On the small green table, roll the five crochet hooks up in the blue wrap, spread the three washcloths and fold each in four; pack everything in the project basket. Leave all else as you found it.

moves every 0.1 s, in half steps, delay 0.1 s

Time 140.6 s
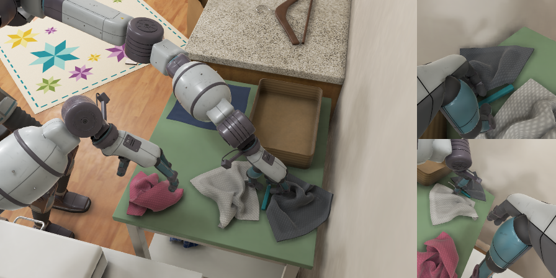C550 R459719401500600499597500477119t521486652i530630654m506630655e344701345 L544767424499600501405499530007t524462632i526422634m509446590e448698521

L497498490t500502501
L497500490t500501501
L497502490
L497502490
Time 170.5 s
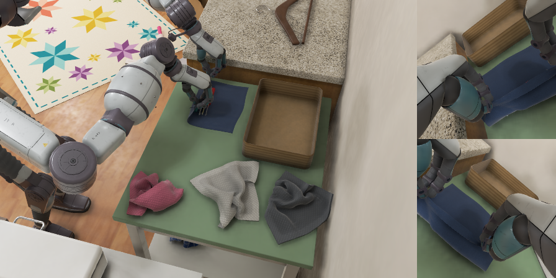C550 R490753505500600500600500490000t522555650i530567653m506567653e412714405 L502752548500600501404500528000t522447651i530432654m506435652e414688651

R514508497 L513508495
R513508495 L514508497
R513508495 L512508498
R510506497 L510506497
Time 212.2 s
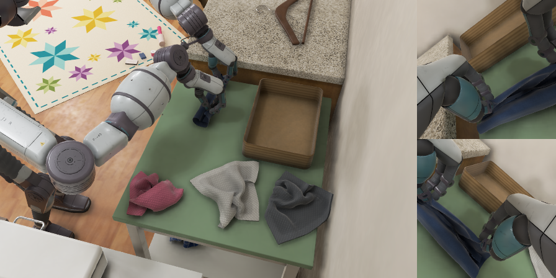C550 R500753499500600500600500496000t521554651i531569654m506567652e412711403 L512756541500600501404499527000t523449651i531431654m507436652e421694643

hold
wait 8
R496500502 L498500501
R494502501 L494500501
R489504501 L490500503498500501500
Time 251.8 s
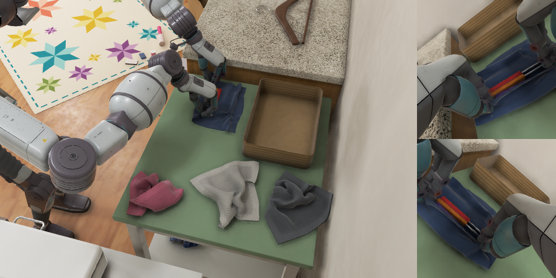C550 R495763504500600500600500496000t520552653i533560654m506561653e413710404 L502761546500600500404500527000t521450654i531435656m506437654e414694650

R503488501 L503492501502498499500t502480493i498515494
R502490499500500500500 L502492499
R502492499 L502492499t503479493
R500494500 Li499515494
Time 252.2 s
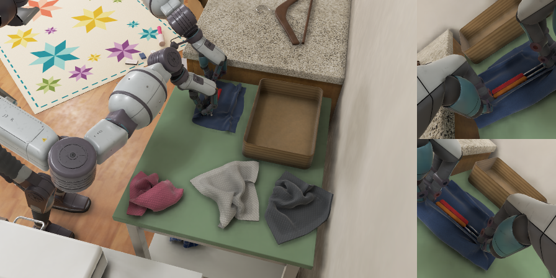C550 R495760504501600500600499496000t520552653i533560654m506561653e413708403 L503759546500600501403500526000t520450654i530436655m505437654e414694650

L503498501t504479492i499516494
R500500500 Lt504478492m501506497
L500500500i498517494
hold
Lt504477491i498516493
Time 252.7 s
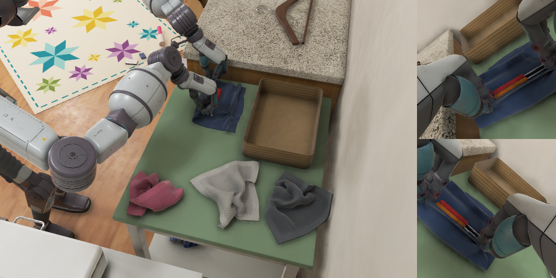C550 R495760504500600500600500496000t520552653i533560654m506561653e414708403 L504759546500600500403500526000t520449654i530436655m506437654e414694649

Lt504476491i499517493
Li499518493m501507497
Lt504476491
Lt504475490m501507496
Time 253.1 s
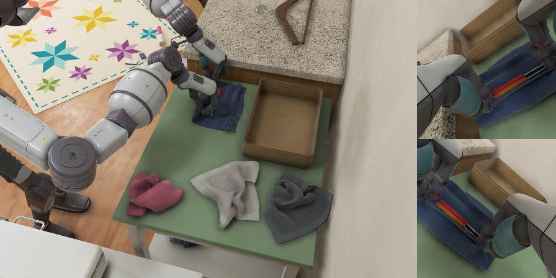C550 R495760504500600500600500496000t520552653i533560654m506561653e414708403 L503759546500600501404500526000t520449654i531436655m506437655e414694649

Li499518492
Lt505473489i499520492m501507496
R500498500 L502498499t505471488
R500496500 L502494499i497520491m500509495
R502492499 L502490499t502471488i492516493m500507496
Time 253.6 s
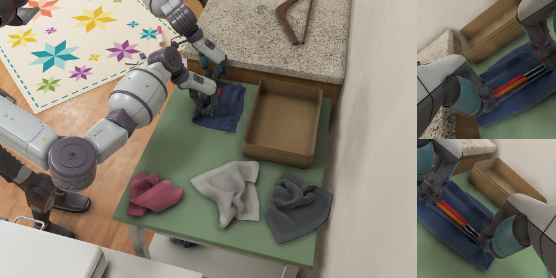C550 R495760504500600500600500496000t520552653i533560654m506561653e414708403 L504759546500600501403500526000t522449654i537440654m507439654e414694649

R502490499 L504488500e500490504
R502488499 L504488500i495517492e504488500
R500488500 L504488500498502501500i496518492
R502488499 L506488499
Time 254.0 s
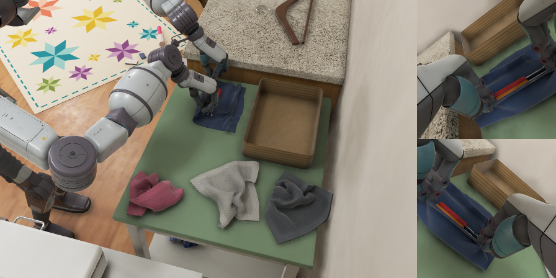C550 R495758504500600500600500496000t520552653i533560654m506561653e414707403 L504756546500600500404500526000t520448654i533438655m506439653e415692649

R502488499 L506488499
R506488499 L506488499
R508490498 L508490498
R510492497 L511492499i501521491
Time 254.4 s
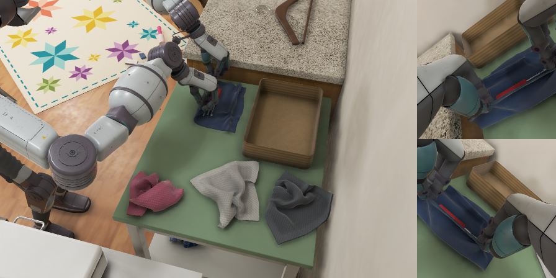C550 R496755504500600500600500496000t520552653i533560654m506561653e415706403 L505754546500600500404500527000t517448653i528436655m506436655e415692649

R510494497 L512494498
R510496497 L512496498
R510498497 L512498498
R512500496 L512500498
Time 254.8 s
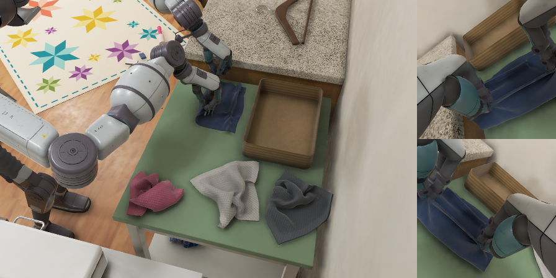C550 R498754504500600500600500496000t520552653i533560654m506561653e415705404 L508752545500600500404500527000t517448653i529436655m506436655e417692648

R512500496 L512502498
R512502496 L512504498
R511504499 L512504498
R510506497 L512504498
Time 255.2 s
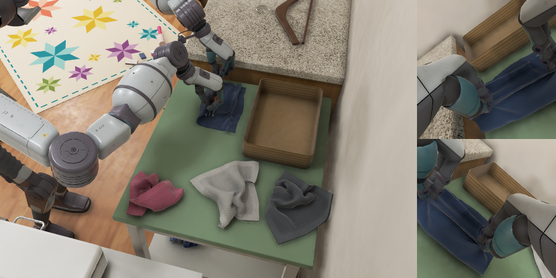C550 R500754503500600500600500496000t520552653i533560654m506561653e416704404 L510753544500600500404500527000t517448653i529436655m506436655e418692646

R510506497 L512506498
R510506497 L510506497
R506504499 L506504499
hold
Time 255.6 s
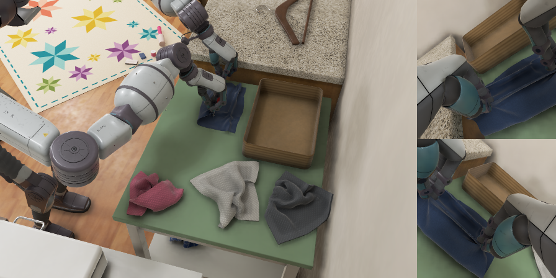C550 R502755503500600500600500496000t520552653i533560654m506561653e416705405 L513754544500600500404500527000t517448653i529436655m506436655e420693645

L502500499
hold
L500500500
hold
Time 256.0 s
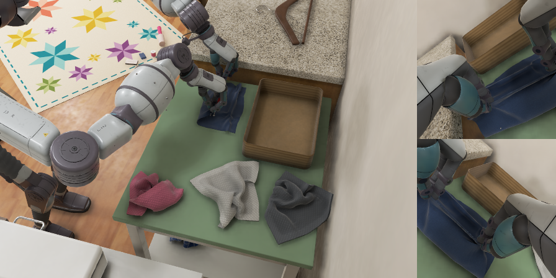C550 R503755503500600500600500496000t520552653i533560654m506561653e416705405 L513754544500600500404500527000t517448653i529436655m506436655e420693645

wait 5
R502502499
R505504497 L504504500
R507506496 L506508499
R508506498 L508508498
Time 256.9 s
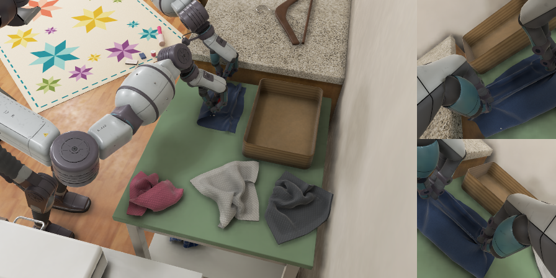C550 R503756503500600500600500496000t520552653i533560654m506561653e416705405 L514754544500600500404500527000t517448653i529436655m506436655e420693644

R508506498 L508508498
R508506498 L509508500501498497500
R507508496 L507508501
R507508496 L506508499
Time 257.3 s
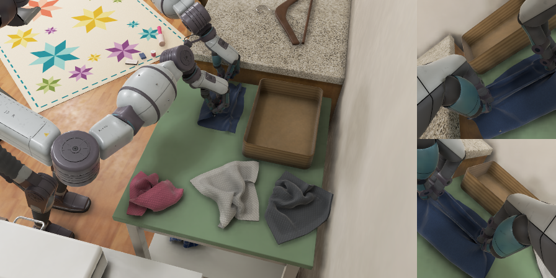C550 R505757502500600500600500496000t520552653i533560654m506561653e416705406 L515756543500600500404500527000t517448653i529437655m506436655e421694643

R507508496499500503500 L504510500
R506510499 L504510500
R504510500500500500500 L504510500
R504510498 L504510500
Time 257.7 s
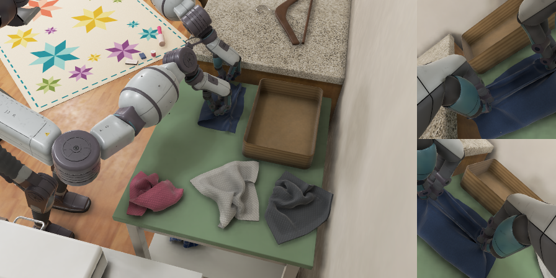C550 R506758502499600500600501496000t520552653i533560654m506561654e416705407 L516758543501600500404501526000t517448653i529437655m506436655e421695643

R504510498 L504510500
R504510498 L503510501
R503510501 L503510501
R502510499 L503512501
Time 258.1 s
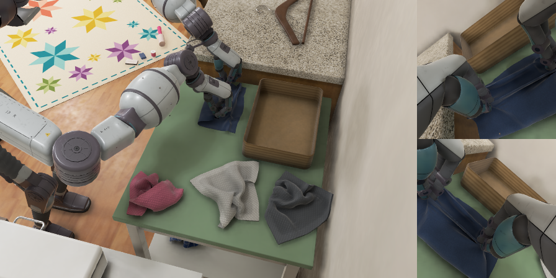C550 R507761501499600500600501496000t520552653i533560654m506561654e416706407 L517760543501600500404501526000t517448653i529437655m506436655e422696642

R502512499 L502512499
R501512497 L500512500e502496499
R500512500 L500510500
R497510499 L498508501
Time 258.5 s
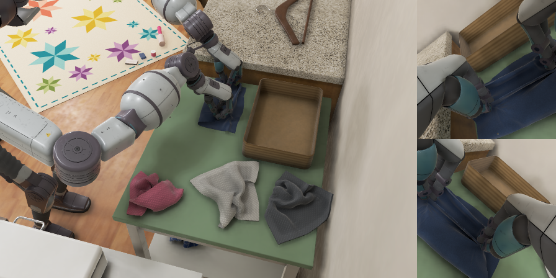C550 R507763501499600500600501496000t520552653i533560654m506561654e416707407 L517763543501600500404501526000t517448653i529437655m506436655e422697642

R496510500 L496510502
R494508501 L494508501
R492506502 L492506502
Lt507474490i500519492
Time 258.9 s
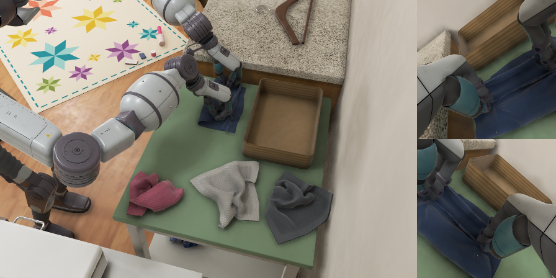C550 R507765502500600500600500496000t520552653i533560654m506561654e415708407 L517764543501600500404501526000t517448653i529437655m506436655e422697642

Lt506478492i500517493m501508496
Lt506481493i501515494m501507496
Lt506480493
Lt505479492i498515494m500508496
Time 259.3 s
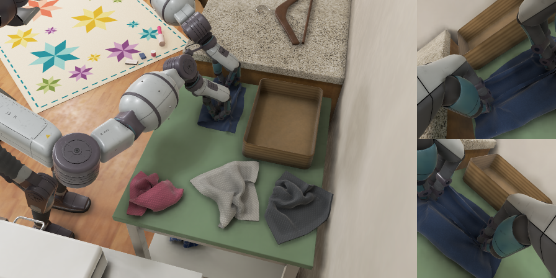C550 R506765502500600500600500496000t520552653i533560654m506561654e415709407 L516764543501600500404501526000t518448654i531437655m506435655e421697642

L500502500t505478492
Lt505477491i498516493
Lt506476491i498517493m501509496
Lt506475490
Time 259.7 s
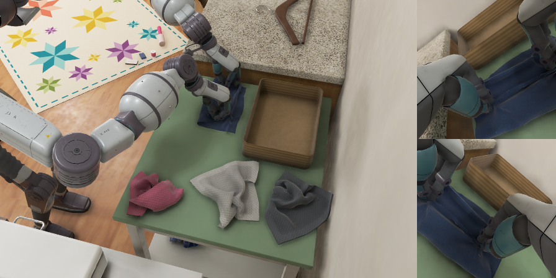C550 R506765502500600500600500496000t520552653i533560654m506561654e415709407 L516764543501600500404501526000t518448654i530437655m505436655e421697642

Lt506474490
Lt507473489i501519492m501509495
Lt508472489
R499502498 L501500502i501520492
R497496499 L498494501t507471488
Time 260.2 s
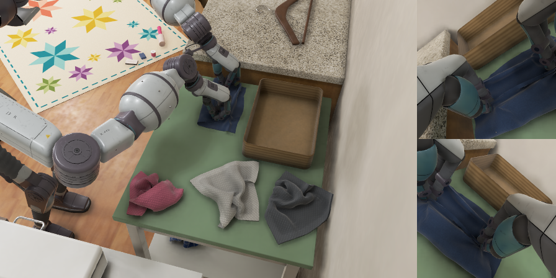C550 R506765502500600500600500496000t520552653i533560654m506561654e415709407 L516764543501600500404501526000t518449654i530438655m505436655e421697642

R494490501 L495488503501500502500
R492484502 L494484506i502520492
R488482502 L491482505
R486484503 L487482505
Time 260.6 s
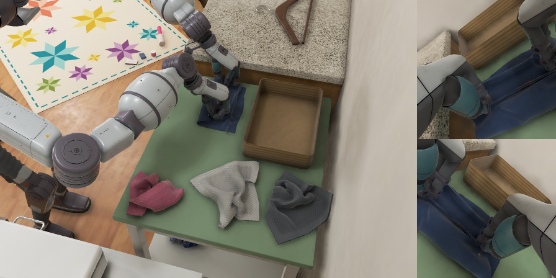C550 R505764502499600500600501496000t520552653i533560654m506561654e415708406 L515763543500600500404500526000t515449653i526437655m505437655e421696643

R483488502 L483486507498502501500
R480490504 L481490508
R480492504 L479494507
R480494504500498500500 L478494505
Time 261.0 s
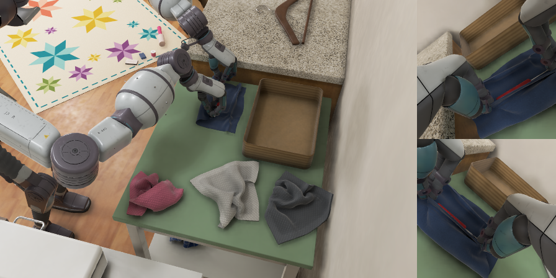C550 R501760503500600500600500496000t520553653i533560654m506561654e415707405 L512759544500600499404500527000t517449654i528438655m505436655e419695645

R478496505 L479496507
R478496505500500500500 L479496507
R478498505 L479498507
R477500503e495508496 L479498507
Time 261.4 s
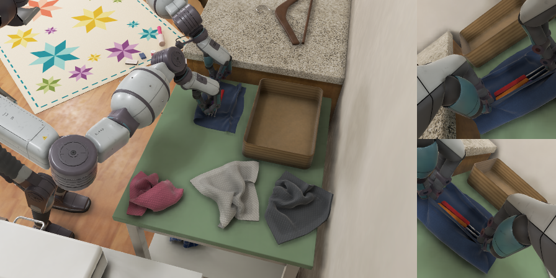C550 R497760504500600500600500496000t519553652i533560654m506560653e414707404 L508759545500600499404500527000t517449654i528438655m505436655e416694648

R477502503e494512497 L479500507
R480502504 L479502507
R480504504 L478504505
R478506505 L479506507
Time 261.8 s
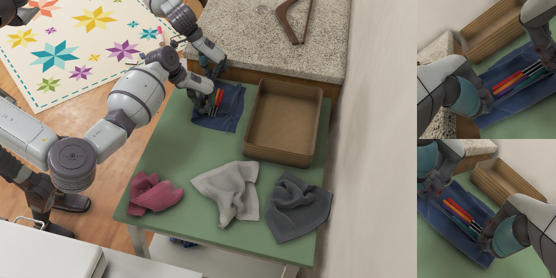C550 R492759505500600500600500496000t519553652i533560654m506561653e413709403 L502758546500600499404500527000t517449654i529438655m505436655e413693650

R480506504 L479506507
R480508504 L480510506
R481512503 L482514505
R485516501 L484516504e494496506
